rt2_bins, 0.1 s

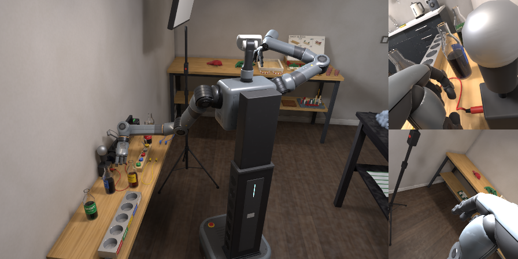R 506 -314 518, 0 0 -100, 100 0 0, 96, tips 17 -13 122, 29 106 123, 6 107 125, -18 107 121. L 203 704 72, -7 24 -97, 100 -3 -8, 11, tips 17 -27 108, 26 -65 109, 6 -44 75, -13 -41 66. Base. Camera -1252 681 1084, 84 -26 -49, -29 -96 1

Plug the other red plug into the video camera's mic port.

0 128 128 128 128 128 128 0 128 128 128 128 128 128 128 128 128 128 128 128 133 125 127 126 125 115 226 128 128 128 128 128 128 128 128 128 128 128 128 128 128 128
